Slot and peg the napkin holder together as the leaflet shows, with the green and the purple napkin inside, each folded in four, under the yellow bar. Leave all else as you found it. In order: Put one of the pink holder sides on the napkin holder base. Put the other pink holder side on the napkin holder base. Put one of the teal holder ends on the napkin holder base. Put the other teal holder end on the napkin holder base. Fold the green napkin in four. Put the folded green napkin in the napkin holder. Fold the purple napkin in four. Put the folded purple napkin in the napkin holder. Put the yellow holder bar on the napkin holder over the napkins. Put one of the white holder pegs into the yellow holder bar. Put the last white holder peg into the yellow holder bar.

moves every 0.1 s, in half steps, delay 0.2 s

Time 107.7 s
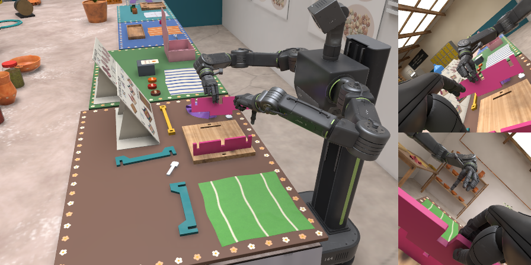C531 R512663583510591460518459411005t512529604i520547606m505547605r491536547l482535543e550646675 L539650528482593533556538426080t513511603i520412605m505410605r492467555l482468550e620633457

R472550564544498511500 L502514438475472486500
R472552564544498511500e496476497 L503512449478476489500
R475556556540500511500 L502508465485484492500
R479562547531500508500 L502504483
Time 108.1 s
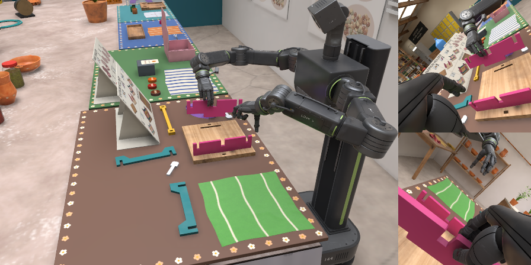C531 R506673595504599484521484404005t512529604i520547606m505547605r491536547l482535543e549643676 L539653516486598516571521432080t513511603i520412605m505410605r492467555l482468550e624631457

R487564532522500507500
R493562517
R499548507
R503526501
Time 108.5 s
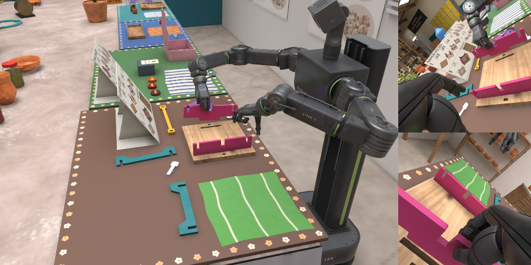C531 R503682602500600499521499402005t512529604i520547606m505547605r491536547l482535543e549643676 L539654514487598512573518434080t513511603i520412605m505410605r492467555l482468550e624631457

hold
R503500501
hold
hold
